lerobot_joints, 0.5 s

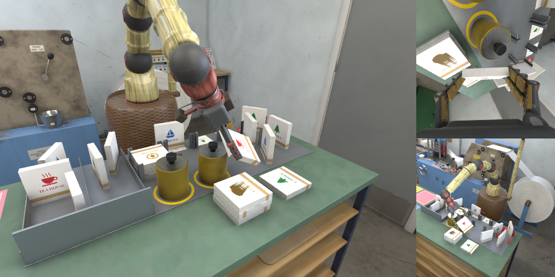R joints 8 36 26 59 32 77 -88, 709 49 163, -16 55 -82, -89 28 36, 103. Torso joints 249. Base. Camera 1180 -328 456, -76 48 -43, 53 85 1
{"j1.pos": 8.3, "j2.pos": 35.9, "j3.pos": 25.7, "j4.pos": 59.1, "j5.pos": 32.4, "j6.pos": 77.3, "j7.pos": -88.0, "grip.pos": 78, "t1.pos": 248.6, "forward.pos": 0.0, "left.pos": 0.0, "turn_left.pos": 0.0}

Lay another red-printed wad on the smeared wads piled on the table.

{"j1.pos": 17.1, "j2.pos": 55.4, "j3.pos": 22.0, "j4.pos": 41.3, "j5.pos": 50.6, "j6.pos": 85.8, "j7.pos": -121.8, "grip.pos": 71, "t1.pos": 248.6, "forward.pos": 0.1, "left.pos": 0.0, "turn_left.pos": 0.0}
